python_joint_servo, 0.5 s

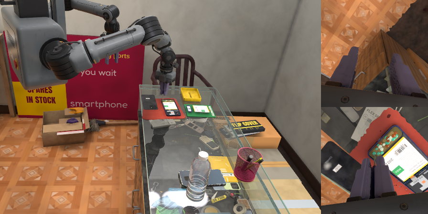R joints 112 15 -131 79 -59 28 -56, 583 -152 1020, 0 -1 -100, 49 -87 1, 9. L joints 107 46 -106 107 -84 10 60, 472 251 1062, 0 0 -100, 100 0 0, 50. Torso joints 461. Base. Camera -260 -1246 1723, 52 69 -50, 82 -56 9
right.servo_j([1.962, 0.256, -2.294, 1.373, -1.031, 0.482, -0.974])
right.gripper.move(0.009)
left.servo_j([1.872, 0.802, -1.842, 1.870, -1.462, 0.182, 1.052])
left.gripper.move(0.050)
torso.move(0.461)
base.move(0.000, 0.000, 0.000)

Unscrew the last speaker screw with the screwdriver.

right.servo_j([1.924, 0.277, -2.225, 1.357, -1.099, 0.445, -1.986])
right.gripper.move(0.000)
left.servo_j([1.873, 0.802, -1.842, 1.871, -1.463, 0.184, 1.053])
